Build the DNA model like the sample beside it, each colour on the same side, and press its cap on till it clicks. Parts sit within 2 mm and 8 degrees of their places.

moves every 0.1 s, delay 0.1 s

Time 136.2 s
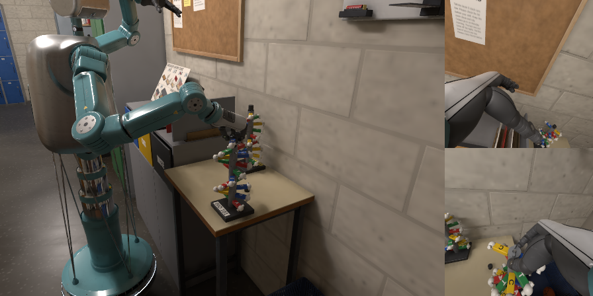C523 R512580464506582556599500490014t515524624i515563626m507545564e417565433 L443481605565555447439497421096t515512623i521394624m504394625e378506658

R500508500
R500504500
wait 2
Rt500504499i501496499
R500500501t499500500i500500501
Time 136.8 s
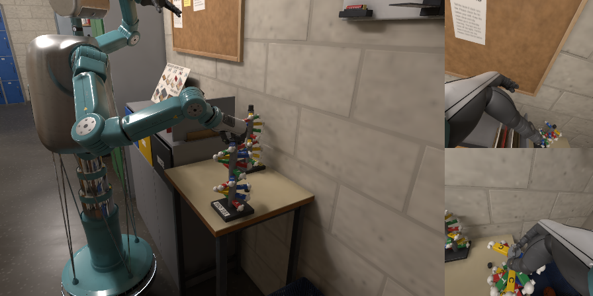C523 R512581464506582556599500490014t516524624i515563626m507545564e417565433 L443481605565555447439497421096t515512623i521394624m504394625e378506658

Rt500499500i500501500
Rt500498500i500501500
Ri500502499
R499499499t500497500i499503500
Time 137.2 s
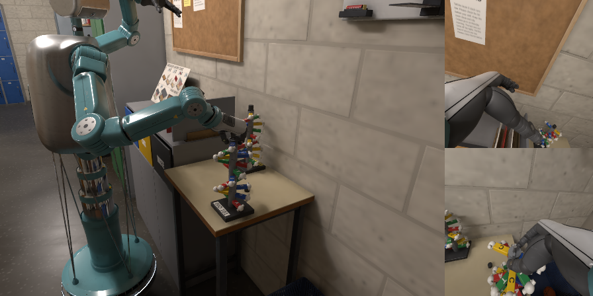C523 R512582464506582556599500490017t515522624i515564626m507545564e417565433 L443481605565555447439497421096t515512623i521394624m504394625e378506658

R496492495500503500500t500492500i500511500m500500502
R491485491500507500500t500493500i500511500
R484485489500512499500t500496500m500498505
R477489489500517500500t500501500m500499507
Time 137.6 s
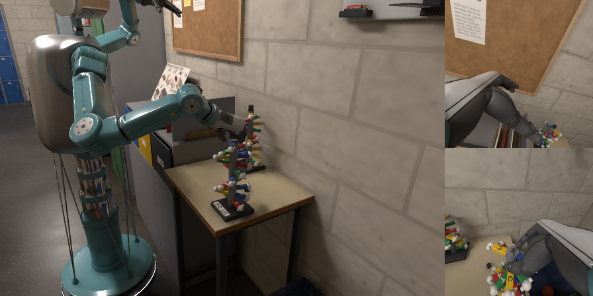C523 R510578462510582556598500483029t515516624i515574626m507545566e412566433 L443481605565555447439497421096t515512623i521394624m504394625e378506658

R473495490500519500500m500499507e469512501
R472500492500519500500
R472505494500519500500
R472509496500519500500
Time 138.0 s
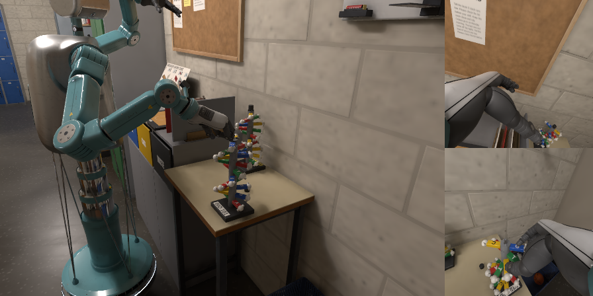C523 R499576457526582551590499456027t515517624i515576626m507543574e399573435 L443481605565555447439497421096t515512623i521394624m504394625e378506658

R473514499501519500500
R476518502501519500500
R481523506500519500500
R486526508500519500500
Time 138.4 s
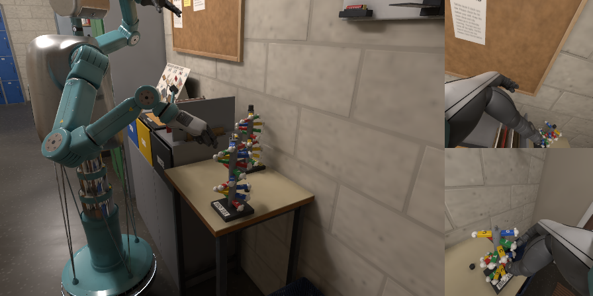C523 R489582457540582542574499432027t515518624i515576626m507543574e387581443 L443481605565555447439497421096t515512623i521394624m504394625e378506658

R491528511500519500500
R494528513500519500500
R497527516500519500500
R498526519500519500500
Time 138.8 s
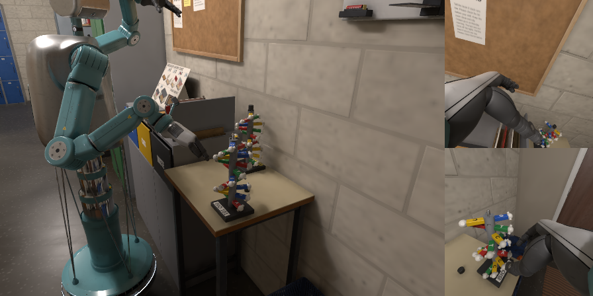C523 R485594461550581529552499414027t515518624i515576626m507543574e384591456 L443481605565555448439497421096t515512623i521394624m504394625e378506658

R499523521500519499500
R500521521500520499500e509513530
R503519521500520500500e517507517
R506519521500519500500e524506512
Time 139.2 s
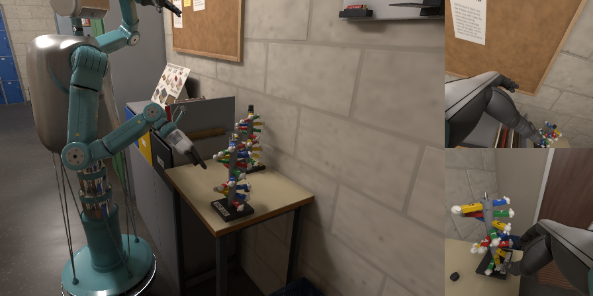C523 R485604470557581514525499403027t515518624i515576626m507543574e389597469 L443481605565555447439497421096t515512623i521394624m504394625e378506658

R513523524501518500500e529508520
R520527528501516500500e534506522
R527529530500509501500e534503523
R533530529500503501500e532501524
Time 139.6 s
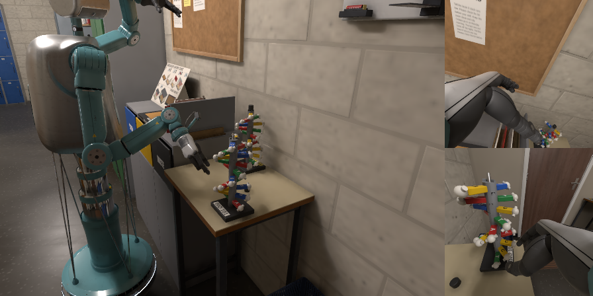C523 R492614480559581500501500400027t515518624i515576626m507543574e402599478 L443481605565555448439497421096t515512623i521394624m504394625e378506658

R539529528e533499525
R542525525500499501500e536496524
R540522521e534493522
R535519516501499501500
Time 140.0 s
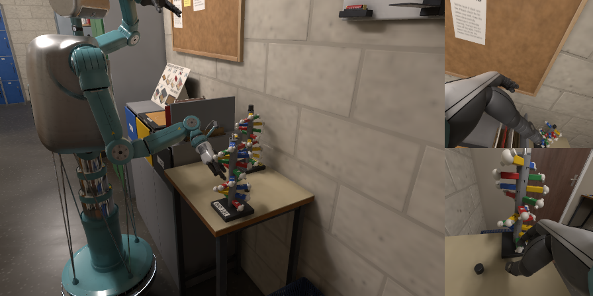C523 R508626492558581499500499400027t515518624i515576626m507543574e417597489 L443481605565555448439497421096t515512623i521394624m504394625e378506658

R527517511501499501500
R519514507
R510509503
hold
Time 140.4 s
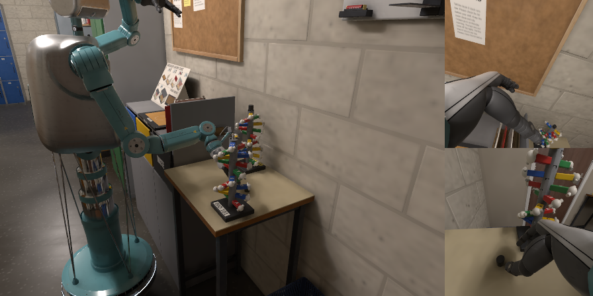C523 R519632496557582500500500400027t515518624i515576626m507543574e424595494 L443481605565555447439497421096t515512623i521394624m504394625e378506658

hold
hold
R506510500t500503500i500496500
R513519500t500505500i500494500
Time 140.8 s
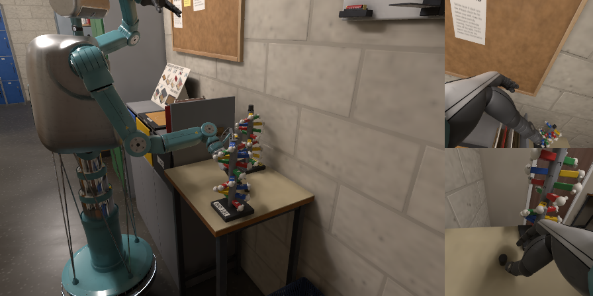C523 R519633496557582500501500400027t515518624i515576626m507543574e425594494 L443481605565555447439497421096t515512623i521394624m504394625e378506658

R515521500i500494500
R513517500t500504500i500494500
R508512500t500504500i500494500
R505508500t500504500i500494500
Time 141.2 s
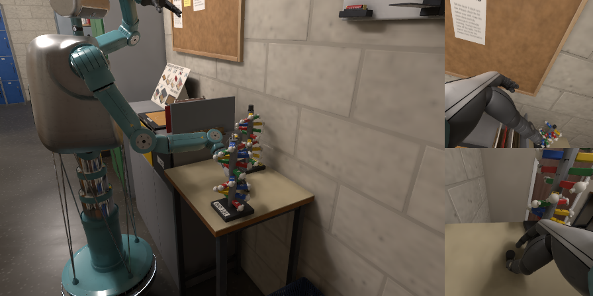C523 R525641496557582500501500400019t515523624i515569626m507543574e430592497 L443481605565555447439497421096t515512623i521394624m504394625e378506658

R503504500t500504500i500494500
Rt500504500i500494500
Rt500504500i501493500
Rt500505500i501493500
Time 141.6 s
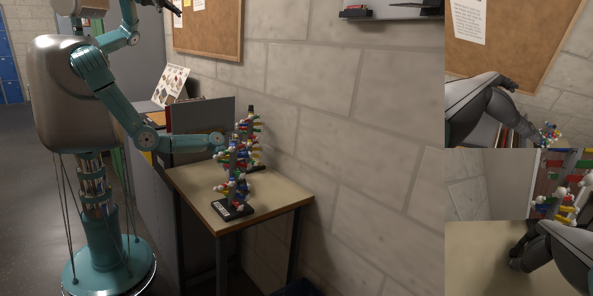C523 R526643496557582500501500400011t515527624i515562626m507543574e431591497 L443481605565555447439497421096t515512623i521394624m504394625e378506658

Rt500502500i501497499
R500498500t500506498i501494497m500500499
R500490500t500507498i500493497m500500497
R501478500t501509498i501492498
